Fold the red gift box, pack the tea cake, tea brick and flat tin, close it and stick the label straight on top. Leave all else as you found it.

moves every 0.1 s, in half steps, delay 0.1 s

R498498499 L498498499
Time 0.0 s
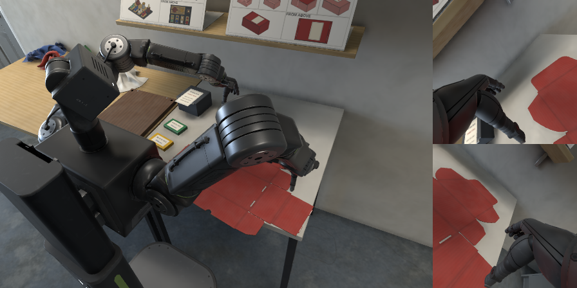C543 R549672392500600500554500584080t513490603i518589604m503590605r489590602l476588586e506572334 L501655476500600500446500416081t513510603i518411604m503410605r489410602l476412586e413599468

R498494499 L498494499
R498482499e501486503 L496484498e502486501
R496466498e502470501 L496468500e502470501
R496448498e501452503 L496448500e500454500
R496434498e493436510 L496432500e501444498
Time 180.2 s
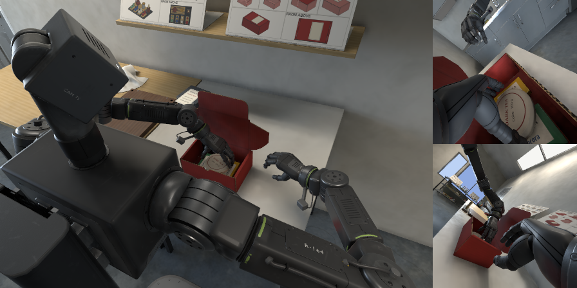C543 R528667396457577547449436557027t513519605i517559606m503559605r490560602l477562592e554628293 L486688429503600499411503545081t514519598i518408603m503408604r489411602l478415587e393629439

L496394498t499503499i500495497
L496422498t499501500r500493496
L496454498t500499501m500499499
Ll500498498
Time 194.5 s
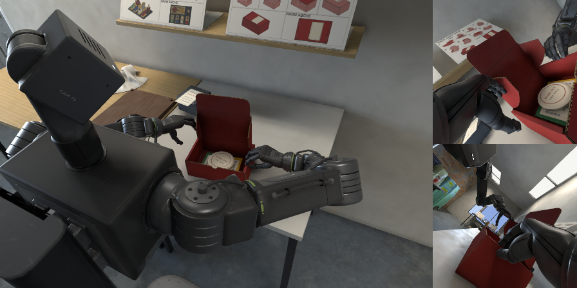C543 R514681416430566527438425523005t513532605i518549606m503550606r489549603l477549592e554622347 L465665441537589529431547445059t513497605i517426606m503424605r490425603l477423591e362655414

Ri499492497m501490496 L587496531500448500500e656564490
Ri499491498m501489496r501496499 L570502530499448502500e635540494
Ri499491497r501495498 L554498516502452501500i501498499e627556448
Rm500488495 L531500505502460501500i500498499e611568408
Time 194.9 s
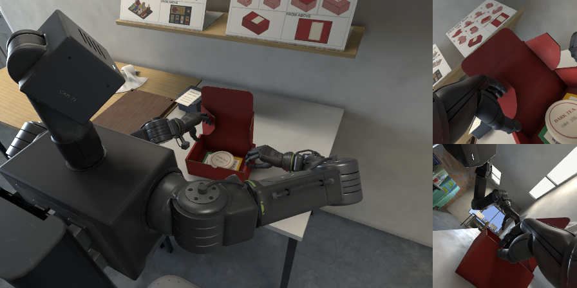C543 R514681416430566527438425523005t513532605i518549606m504550606r489548603l477549592e554622347 L476665445529588537447547429059t513497605i519425606m503425605r490425603l477423591e379662413

Ri500490497 L514500498501474503500m501499500e577558410
Ri500490497m500487495 Lm501498500
Ri500490496m501487494 Li499499500m500499500
Ri499489496
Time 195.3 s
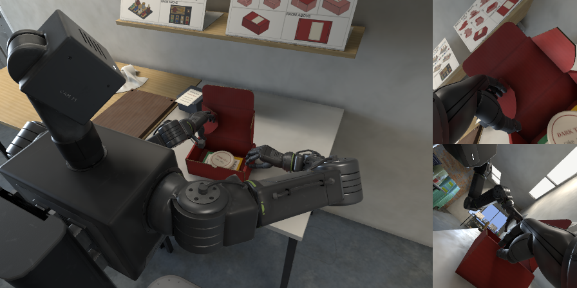C543 R514681416430566527438425523004t513532605i518549606m502549606r489548602l477549592e554622348 L480665446522588541460547421060t513497605i519424605m504424605r490425603l477423591e393671402

Rm502487494
Rm502487494r500496499
hold
Ri500489496m501486494 Li499499501
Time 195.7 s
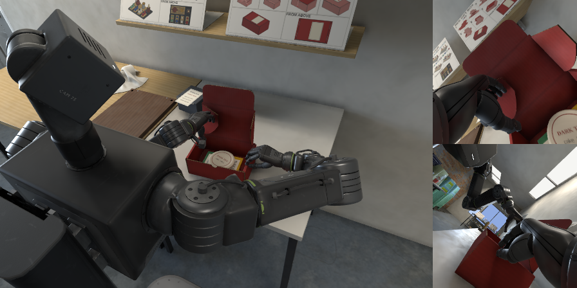C543 R514681416430566527438425523003t513532605i517548606m504548606r489547602l477549592e554622348 L479665446521588542460547421060t513497605i518424605m503424605r490425603l477423591e394671401

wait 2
Rt500500499m501486493
Rr501497499 L501502503i500498500
L502502505
hold
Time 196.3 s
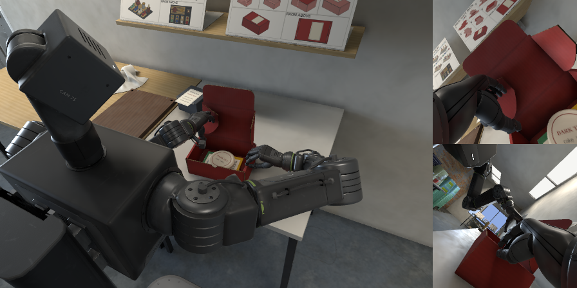C543 R514681416430566527438425523003t513532604i518547606m502547606r489546602l477549592e554622348 L480665446521588542460547421060t513497605i517424606m503424605r490425603l477423591e394671401

Rr501498499 L503502503i501499499
Ri498489496
hold
Rm502486493
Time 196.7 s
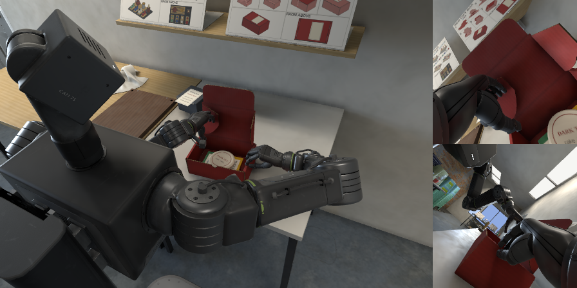C543 R514681416430566527438425523003t513532604i517547605m502547605r490546602l477549592e554622348 L480665446521588542460547421060t513497605i518424605m503424605r490425603l477423591e394671401

Rr500499500 Lm500501500
Ri500489495 L503502497
Rr499499500 L517500473e521512474
Rm500486492 L531500442e544524439
Ri501493497m500490495r499500500l500499500 L529496412e553536399
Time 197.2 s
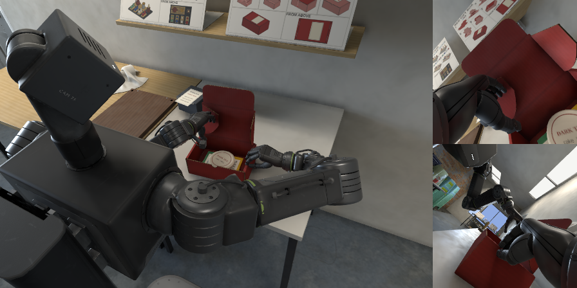C543 R514681417430566527438425523002t513532604i516546605m504547605r490546602l477549592e554622348 L481665445521588542460547421060t513497605i518424605m503425605r490424603l477423591e396673398

Rt500505498i501495498m499495498r500499500l499494500 L518494394e546538371
Rt500507498i500496499m497497499 L502492386m500499500e531532360
Rr501498499 L493488391501500498500i500504501m500502500r500501500l500503501e520522366
Rt500503499i499494498 L510466434508504493500t500498500r500502500e522508429
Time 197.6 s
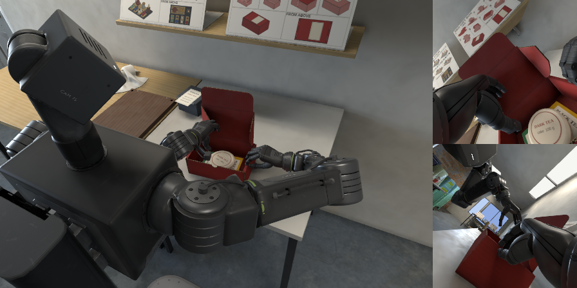C543 R514681416430566527438425523001t513535603i518549606m504549606r489549603l476545592e554622347 L484664431521588542460547421060t513497605i518423605m503425605r490425603l477423591e402677383

Ri500493498 L539440487514508484500i500503500e533496495
Rr500497499 L565420530521514479500e544484558
Rr500498499 L577410553524516476500t500498500m500501500e546476581
L580406561528518473500t500487499i499506500m500505499e547470585
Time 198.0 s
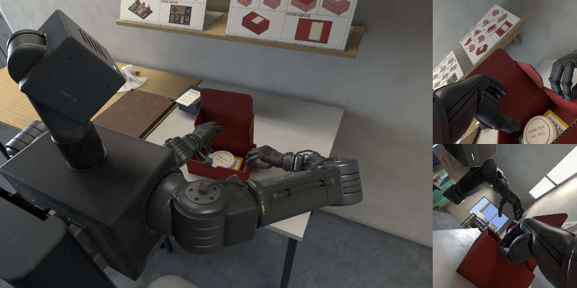C543 R514681416430566527438425523000t513538602i518550606m504551606r489549603l476543592e554622347 L490656426530583547460555427055t513495605i518427605m503427605r490426603l477425592e408676381

Rm500494498 L579402563528518473500t500499500i499500500m500501500e541464594
L571394561527518470500i500499500m500499500e531456605
L558386560527518470500e525450604
L543378559527518470500e510440617
